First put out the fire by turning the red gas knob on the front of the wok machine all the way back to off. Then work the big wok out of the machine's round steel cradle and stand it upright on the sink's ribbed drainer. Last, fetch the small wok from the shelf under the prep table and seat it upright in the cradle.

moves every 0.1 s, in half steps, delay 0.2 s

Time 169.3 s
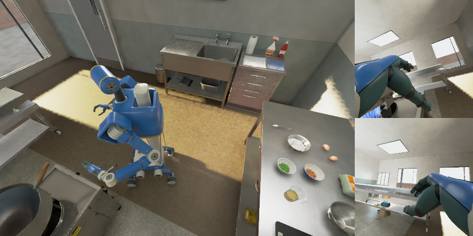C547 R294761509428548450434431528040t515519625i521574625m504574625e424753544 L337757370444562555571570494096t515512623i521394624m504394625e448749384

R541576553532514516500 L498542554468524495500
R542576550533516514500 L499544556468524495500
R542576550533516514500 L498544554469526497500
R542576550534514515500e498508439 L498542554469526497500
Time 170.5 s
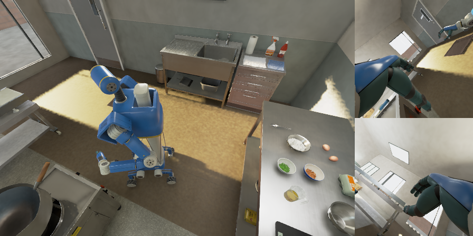C547 R312797534409542494458409497040t515519625i521574625m504574625e431758517 L337779394467588534561547436096t515512623i521394624m504394625e444750376

hold
hold
R498498501
hold
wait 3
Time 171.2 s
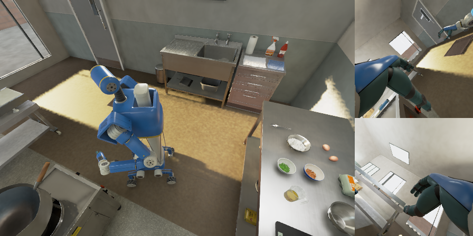C547 R312797534409542494458409497040t515519625i521574625m504574625e431758517 L337779394468588534561547436096t515512623i521394624m504394625e444750376

B501498505
B503496513
B505493522
B508490531
B510487540
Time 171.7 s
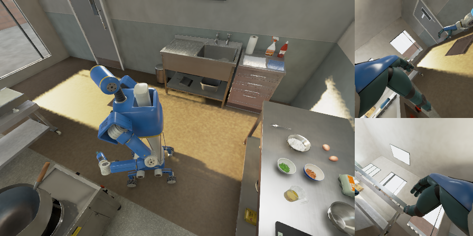C547 R309796533410542492458409496040t515519625i521574625m504574625e429758518 L338779393467588534562547438096t515512623i521394624m504394625e445750377

B512485547
R499498503 B513483554
B515481560
B517479567
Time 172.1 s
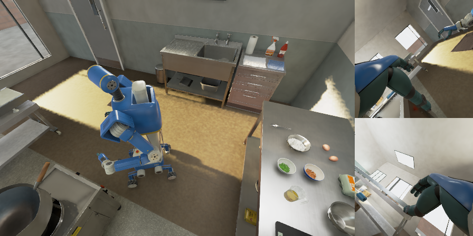C547 R293797524412542478459409490040t515519625i521574625m504574625e413758528 L342779390462588528571547448096t515512623i521394624m504394625e451750391

B518478571
B519477575
L498498501 B520476578
B520476580
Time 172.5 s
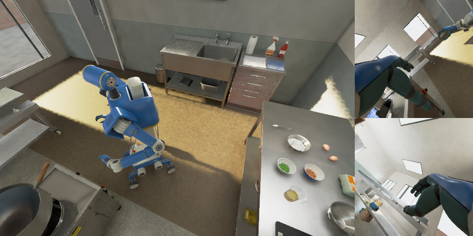C547 R272796506419542460462409481040t515519625i521574625m504574625e388758536 L349779386457588519581547464096t515512623i521394624m504394625e455750410

B520476580
B521475581
B520475580
B520476579
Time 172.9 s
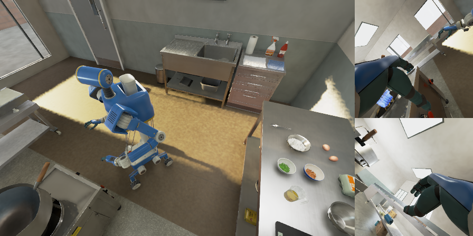C547 R253796482431542441468409473040t515519625i521574625m504574625e359758539 L357779384453588508587547485096t515512623i521394624m504394625e454750433

B519477575
B518478572
B516480566
B515481560
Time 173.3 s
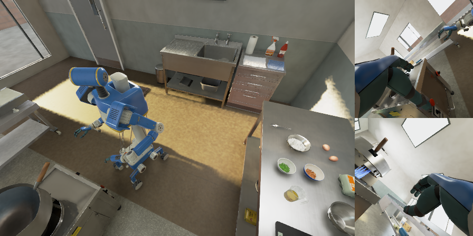C547 R242797455446542427475409466040t515519625i521574625m504574625e331758535 L365779384453588497588547506096t515512623i521394624m504394625e448750454

B514483554
B512485548
B509488539
B507490532
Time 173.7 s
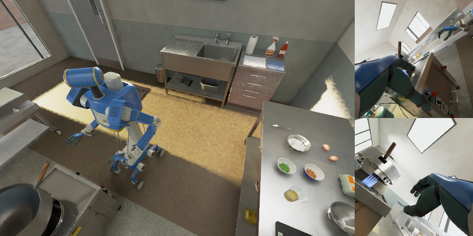C547 R237797434460542419481409462040t515519625i521574625m504574625e312758528 L371779385454588489586547520096t515512623i521394624m504394625e441750468

B506493523
B504495515
hold
hold
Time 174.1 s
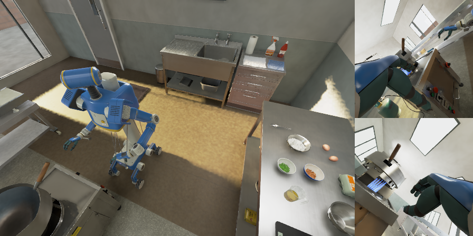C547 R237797424466542416484409461040t515519625i521574625m504574625e304758524 L374779385455588486584547527096t515512623i521394624m504394625e437750474

hold
hold
hold
hold
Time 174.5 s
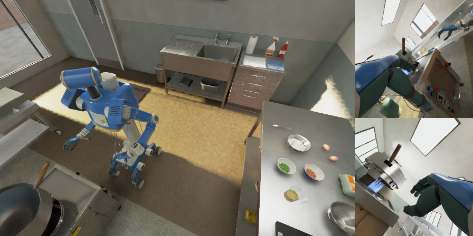C547 R237796424466542416484409461040t515519625i521574625m504574625e304758524 L374779385455588486584547527096t515512623i521394624m504394625e437750474

hold
hold
R500502500 L500502500
R500510500e500512500 L500510500e500512500
R500522500e500524500 L500520500e500524500
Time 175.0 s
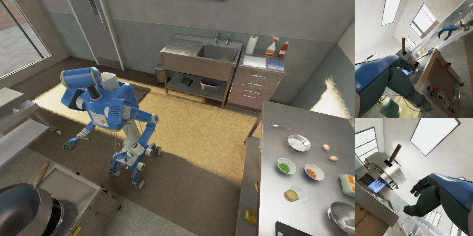C547 R237796424466542416484409461040t515519625i521574625m504574625e304758524 L374779385455588486584547527096t515512623i521394624m504394625e437750474

R500530500e501534502 L500530500e500536500
R500538500e500540500 L500538500e500540500
R500546500e499546498 L498546501e500544500
R500554500e498548497 L498554501e498546501
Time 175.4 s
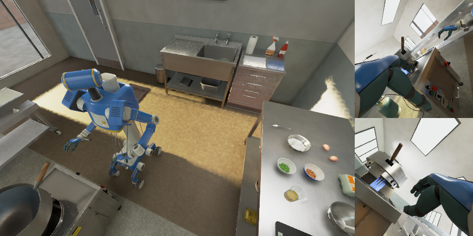C547 R237802424466542416484409461040t515519625i521574625m504574625e304764524 L374784385455588486584547527096t515512623i521394624m504394625e437756474

R498552501e498548497 L500554500e498546501
R498546501e499546498 L500546500e498546501
R500542500e500544500 L500540500e500546500
R500542500e500544500 L500540500e500544500
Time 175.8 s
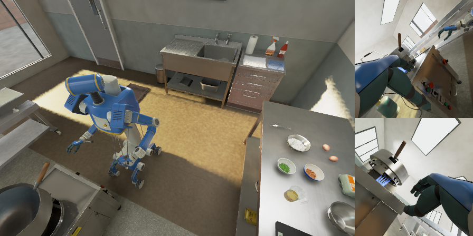C547 R237812424466542416484409461040t515519625i521574625m504574625e304773523 L374795385455588486584547527096t515512623i521394624m504394625e437765474

R500544500e500544500 L500544500e500544500
R500542500e500544500 L500542500e502544499
R500542500e500544500 L500542500e500544500
R500542500e500544500 L500540500e500544500
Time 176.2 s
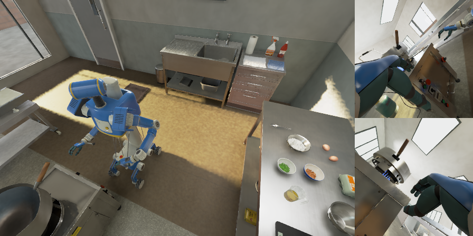C547 R237821424466542416484409461040t515519625i521574625m504574625e304782523 L374804385455588486584547527096t515512623i521394624m504394625e437774474

R500542500e500544500 L500540500e500544500
R500544500e500546500 L500542500e500544500
R500542500e500544500 L500542500e500544500
R498540501e501542502 L500540500e500544500
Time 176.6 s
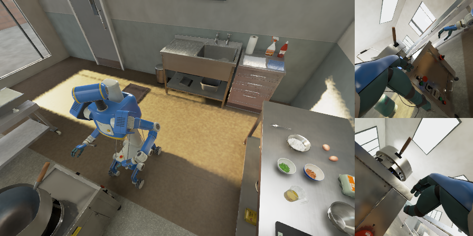C547 R237830424466542416484409461040t515519625i521574625m504574625e304791523 L374812385455588486584547527096t515512623i521394624m504394625e437783474

R498542501e500544500 L498542501e500544500
R500542500e501544502 L498542501e502544499
R500542500e500544500 L500544500e502544499
R500542500e500544500 L500544500e500544500
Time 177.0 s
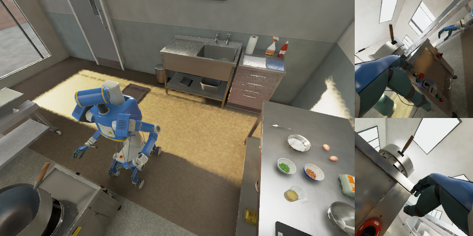C547 R237839424466542416484409461040t515519625i521574625m504574625e304800523 L374821385455588486584547527096t515512623i521394624m504394625e437792474

R500542500e500544500 L500542500e500544500
R500542500e500544500 L500540500e500544500
R500544500e500544500 L500542500e500544500
R500544500e500544500 L500542500e500544500
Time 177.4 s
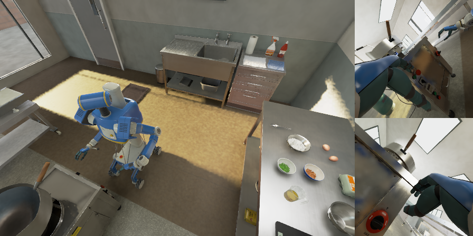C547 R237848424466542416484409461040t515519625i521574625m504574625e304809523 L374830385455588486584547527096t515512623i521394624m504394625e437801474

R500542500e500544500 L500544500e500544500
R500540500e501544502 L500540500e500544500
R500542500e501544502 L500540500e500546500
R500538500e500544504 L500536500e502544499
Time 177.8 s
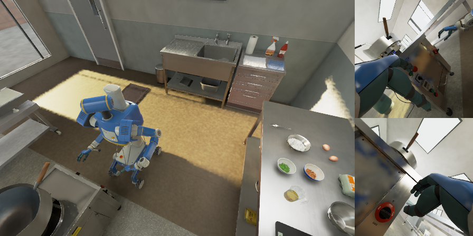C547 R237855424466542416484409461040t515519625i521574625m504574625e304815523 L374838385455588486584547527096t515512623i521394624m504394625e437807474

R498530501e501540506 L500530500e503542498
R498520501e502528503 L498522501e502530499
R500510500e501514502 L498512501e500516500
hold
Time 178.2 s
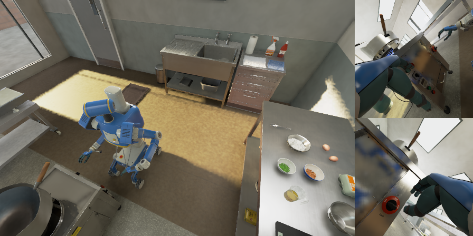C547 R237864424466542416484409461040t515519625i521574625m504574625e304826524 L374846385455588486584547527096t515512623i521394624m504394625e437818474

L500500500
hold
hold
R498508488490500503500e488512484
R496518472482500508500t500502500e473526465
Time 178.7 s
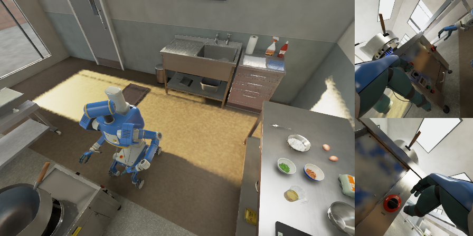C547 R237865424466542416484409461040t515519625i521574625m504574625e304826524 L374847385455588486584547527096t515512623i521394624m504394625e437818474

R493528458475500512500t500501500i500499500m500499500e456536442
R490532450468500513500t500502500i500500501m500499500e439540424
R489536444464502513500t500506499i500497500e426540409
R489536444465502515500t500502500m500498500e425536395
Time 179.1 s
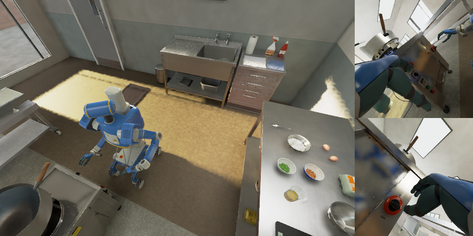C547 R236868418464528411490404474038t515521625i521574625m504574625e299830518 L374847385455588486584547527096t515512623i521394624m504394625e437818474

R487530448471502514500t500507499i500495499m500498500
R488520454480500509500t500499500i500499500m500499500
R487512461489500504500t500505499i500496499m500499499
R489504467t500499500i500499500m500497500
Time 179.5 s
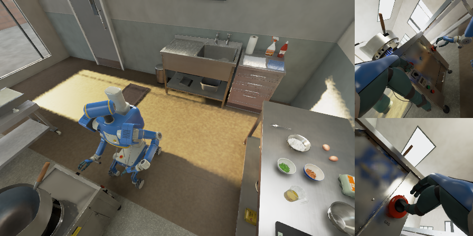C547 R233874406462502408499400498030t515526624i521570625m504572625e283838493 L374847385455588486584547527096t515512623i521394624m504394625e437818474

R490500474t501506499i500496499m500498499
R491500480500500500500t501513497i500492498m500496499
R496500489t500498501i500502501m500501501
Ri500503501m500500501
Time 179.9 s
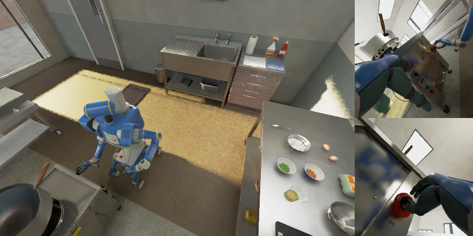C547 R231875400462500408500400500022t516531623i521566624m504569624e280838485 L374847385455588486584547527096t515512623i521394624m504394625e437818474

Rt499491502
Rt500502500i500496500m500495500
Rt500505500i500496500
Rt500506500i500496500m500495500
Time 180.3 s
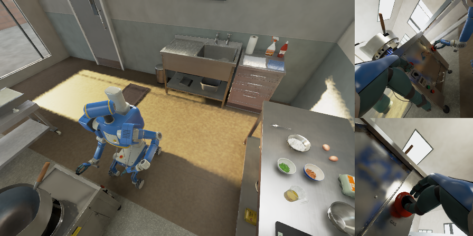C547 R231875400462500408500400500028t515525625i521568625m504569625e279838485 L374847385455588486584547527096t515512623i521394624m504394625e437818474

Rt500505500i500496500m500495500
Rt500504500i500496500m500495500
Rt500504500i500496500m500495500
Rt500499500i500496500m500495500
